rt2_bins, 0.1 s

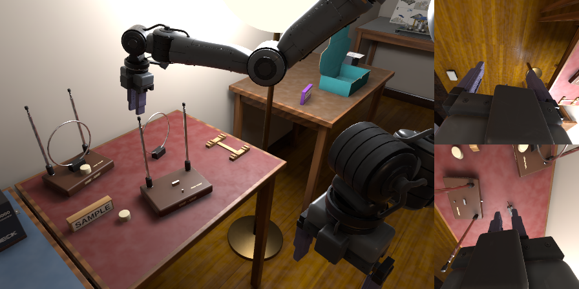R 391 -753 244, 12 -9 -99, 16 -98 11, 24. L 462 -37 280, 0 0 -100, 0 -100 0, 94. Base. Camera 769 60 698, -54 -62 -56, -76 65 0

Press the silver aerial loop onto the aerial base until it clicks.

0 112 126 121 131 134 137 191 128 128 128 128 128 128 0 128 128 128
